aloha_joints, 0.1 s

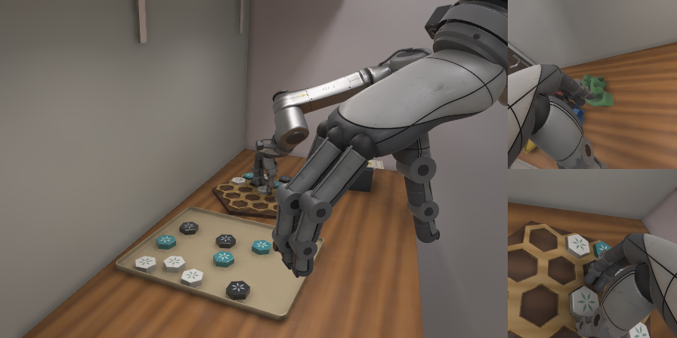R joints -11 86 -8 78 -130 63 -93, 390 -791 37, 0 0 -100, 7 -100 0, 44, tips 14 20 134, 26 80 136, 7 80 135, -11 46 62. L joints 87 41 -64 119 61 -98 92, 613 5 351, 0 0 -100, -100 0 0, 104, tips 9 10 133, 25 -112 135, 6 -113 135, -11 -113 131. Torso joints 778. Base. Camera 793 254 514, -31 -88 -36, -95 32 4
[1.525, 0.711, -1.123, 2.075, 1.065, -1.715, 1.601, 1.00, 0.009, 0.010, 0.133, 0.025, -0.112, 0.135, 0.006, -0.113, 0.135, -0.011, -0.113, 0.131, -0.190, 1.493, -0.139, 1.365, -2.268, 1.104, -1.627, 0.42, 0.014, 0.020, 0.134, 0.026, 0.080, 0.136, 0.007, 0.080, 0.135, -0.011, 0.046, 0.062, 0.778, 0.000, 0.000, 0.000]

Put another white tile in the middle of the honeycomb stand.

[1.525, 0.711, -1.123, 2.075, 1.065, -1.715, 1.601, 1.00, 0.009, 0.010, 0.133, 0.025, -0.112, 0.135, 0.006, -0.113, 0.135, -0.011, -0.113, 0.131, -0.191, 1.496, -0.138, 1.365, -2.264, 1.105, -1.629, 0.43, 0.014, 0.020, 0.134, 0.026, 0.080, 0.136, 0.007, 0.082, 0.136, -0.011, 0.046, 0.062, 0.778, 0.000, 0.000, 0.000]
